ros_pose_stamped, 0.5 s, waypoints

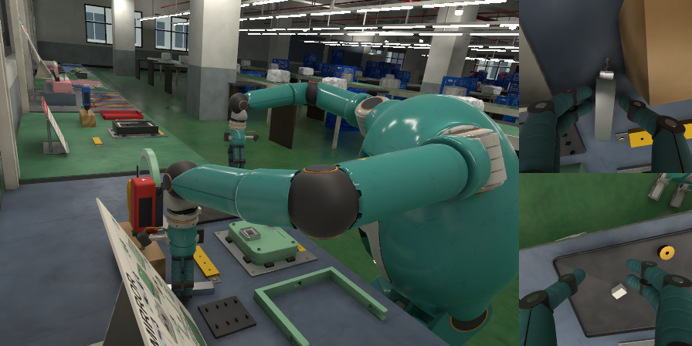R 480 -419 86, 1 -1 -100, -34 94 -1, 53, tips 0 -36 145, 12 35 147, -12 35 147. L 555 195 19, 0 -1 -100, 24 -97 1, 34, tips 0 26 145, 12 -26 147, -12 -25 146. Base. Camera 447 816 483, -5 -95 -31, -100 2 9
right_pose: {position: {x: 0.4798, y: -0.4191, z: 0.0859}, orientation: {x: -0.171, y: 0.985, z: -0.005, w: 0.004}}
right_gripper: {position: 0.0531}
right_thumb: {thumb_x: 0.0000, thumb_y: -0.0355, thumb_z: 0.1454}
right_index: {index_x: 0.0115, index_y: 0.0347, index_z: 0.1467}
right_middle: {middle_x: -0.0115, middle_y: 0.0347, middle_z: 0.1467}
left_pose: {position: {x: 0.5552, y: 0.1953, z: 0.0189}, orientation: {x: 0.992, y: 0.122, z: 0.002, w: 0.003}}
left_gripper: {position: 0.0343}
left_thumb: {thumb_x: 0.0000, thumb_y: 0.0261, thumb_z: 0.1452}
left_index: {index_x: 0.0115, index_y: -0.0255, index_z: 0.1467}
left_middle: {middle_x: -0.0115, middle_y: -0.0250, middle_z: 0.1465}
base: {forward: 0.0000, left: 0.0000, turn_left: 0.000}

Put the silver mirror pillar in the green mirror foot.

right_pose: {position: {x: 0.4796, y: -0.4191, z: 0.0863}, orientation: {x: -0.171, y: 0.985, z: -0.005, w: 0.004}}
right_gripper: {position: 0.0535}
right_thumb: {thumb_x: 0.0000, thumb_y: -0.0351, thumb_z: 0.1454}
right_index: {index_x: 0.0115, index_y: 0.0349, index_z: 0.1467}
right_middle: {middle_x: -0.0115, middle_y: 0.0349, middle_z: 0.1467}
left_pose: {position: {x: 0.5637, y: 0.1979, z: 0.0180}, orientation: {x: 0.992, y: 0.122, z: 0.004, w: 0.003}}
left_gripper: {position: 0.0325}
left_thumb: {thumb_x: 0.0000, thumb_y: 0.0242, thumb_z: 0.1452}
left_index: {index_x: 0.0115, index_y: -0.0231, index_z: 0.1466}
left_middle: {middle_x: -0.0115, middle_y: -0.0226, middle_z: 0.1465}
